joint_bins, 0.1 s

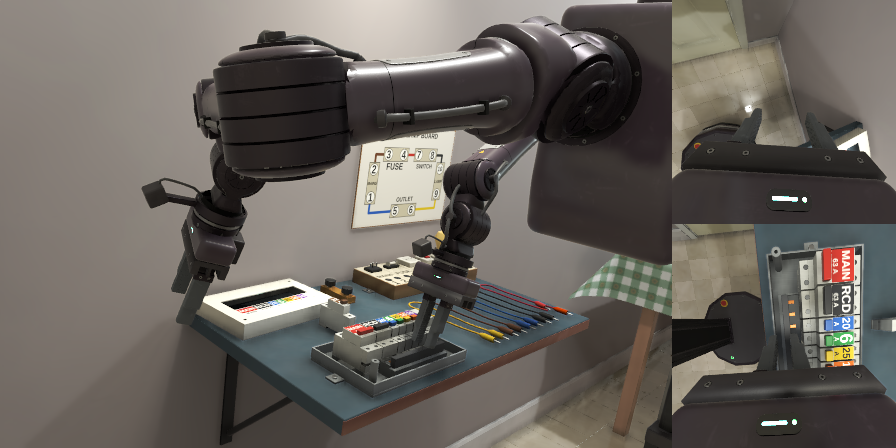R joints 87 23 -121 116 -43 -15 -96, 320 12 65, 0 31 -95, 100 0 0, 18. L joints 26 79 -33 114 -75 -27 5, 446 405 157, 30 14 -94, 90 -36 23, 63. Torso joints 793. Base. Camera -228 791 458, 70 -68 -22, -67 -73 12

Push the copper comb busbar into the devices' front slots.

127 127 126 130 130 125 130 41 128 128 128 128 128 128 128 146 128 128 128 128
